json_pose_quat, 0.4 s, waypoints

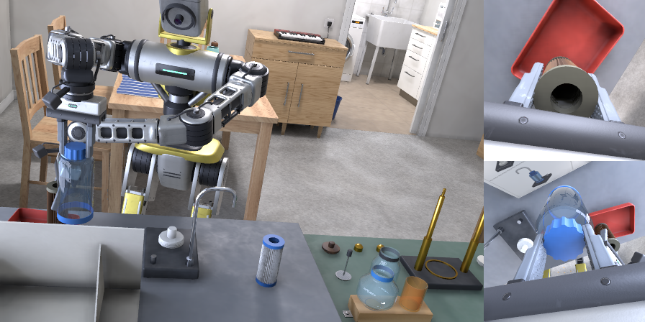R 581 -78 334, -1 0 -100, 9 -100 0, 45. L 425 -208 102, 15 -26 -95, -85 -52 1, 53. Base. Camera 1534 371 796, -91 -9 -40, -16 98 14
{"right": {"position": [0.581, -0.078, 0.334], "rotation": [0.002, 0.999, 0.046, -0.004], "gripper": 0.045}, "left": {"position": [0.425, -0.208, 0.102], "rotation": [0.079, 0.862, -0.482, 0.133], "gripper": 0.053}, "base": [0.000, 0.000, 0.000]}

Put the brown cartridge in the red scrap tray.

{"right": {"position": [0.581, -0.078, 0.336], "gripper": 0.036}, "left": {"position": [0.425, -0.208, 0.086], "rotation": [0.079, 0.864, -0.480, 0.132], "gripper": 0.043}}
